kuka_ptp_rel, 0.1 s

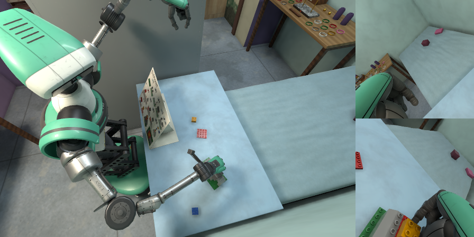R joints 67 64 -71 83 81 -41 -4, 598 -344 809, 1 2 -100, 94 35 2, 15, tips 15 25 124, 15 65 125, 6 45 63, -10 43 56, -22 41 51. L joints 128 36 -72 79 83 -93 31, 560 146 1301, 12 0 -99, -97 21 -11, 14, tips 15 -27 124, 15 -67 125, 7 -43 74, -10 -40 66, -21 -39 60. Torso joints 225. Base. Camera 379 -548 1697, 11 52 -85, 97 -24 -3

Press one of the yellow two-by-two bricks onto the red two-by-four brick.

R: PTP_REL {A1 -0.03, A2 -0.10, A3 -0.03, A4 -0.05, A5 -0.09, A6 0.06, A7 0.07}
R: GRIP(0.3)
L: GRIP(13.6)
